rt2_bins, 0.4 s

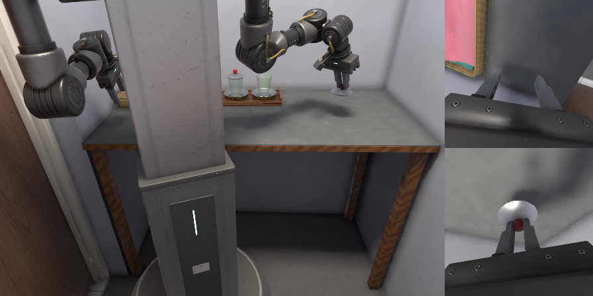R 172 -624 128, 12 -36 -93, 94 35 -1, 17. L 398 150 130, 32 -12 -94, -88 34 -34, 61. Base. Camera -697 55 511, 83 -21 -52, -28 -96 -5

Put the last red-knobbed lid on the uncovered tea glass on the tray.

0 185 163 139 128 128 143 232 128 128 128 128 128 128 114 128 128 128
